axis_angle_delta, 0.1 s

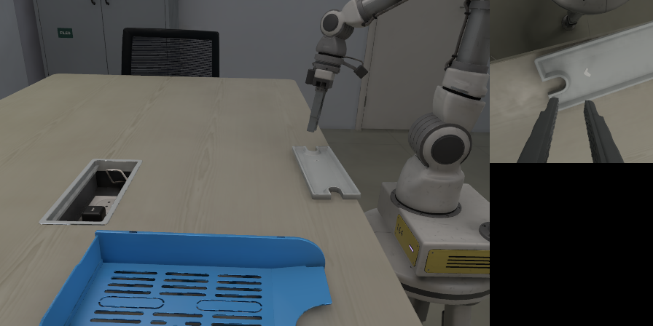R 262 -155 76, 17 15 -97, 30 93 19, 32. Camera 441 834 401, -1 -92 -40, -100 0 3

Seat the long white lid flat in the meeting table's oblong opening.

position: 0.5 0.4 -0.5; rotation: -0.46 0.16 0.87 11.9
